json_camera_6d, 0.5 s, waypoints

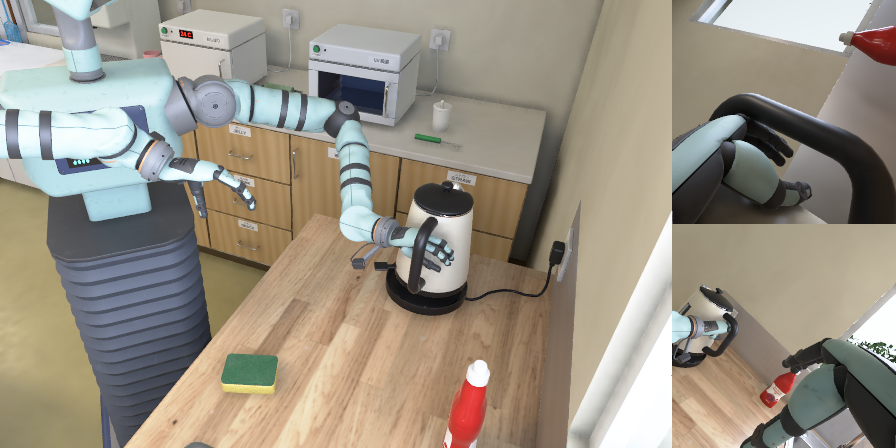R -180 -28 865, 40 74 53, 89 -19 -41, 81, tips 13 -10 103, 18 85 105, 3 89 105. L 206 77 1029, 79 61 -2, -28 39 88, 31, tips 14 -17 105, 18 -61 105, 4 -61 105. Camera 796, 3 -82 -57
{"right": {"position": [-0.180, -0.028, 0.865], "rotation": [0.206, -0.640, 0.740, 0.891, -0.190, -0.413], "gripper": 0.081, "thumb": [0.013, -0.010, 0.103], "index": [0.018, 0.085, 0.105], "middle": [0.003, 0.089, 0.105]}, "left": {"position": [0.206, 0.077, 1.029], "rotation": [-0.543, 0.689, -0.480, -0.279, 0.391, 0.877], "gripper": 0.031, "thumb": [0.014, -0.017, 0.105], "index": [0.018, -0.061, 0.105], "middle": [0.004, -0.061, 0.105]}}

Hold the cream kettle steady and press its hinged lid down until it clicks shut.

{"right": {"position": [-0.181, -0.028, 0.865], "rotation": [0.206, -0.640, 0.740, 0.890, -0.191, -0.413], "gripper": 0.081, "thumb": [0.013, -0.010, 0.103], "index": [0.018, 0.089, 0.104], "middle": [0.003, 0.090, 0.105]}, "left": {"position": [0.200, 0.091, 1.042], "rotation": [-0.543, 0.704, -0.457, -0.278, 0.362, 0.889], "gripper": 0.041, "thumb": [0.005, -0.008, 0.104], "index": [0.019, -0.063, 0.106], "middle": [0.003, -0.063, 0.105]}}
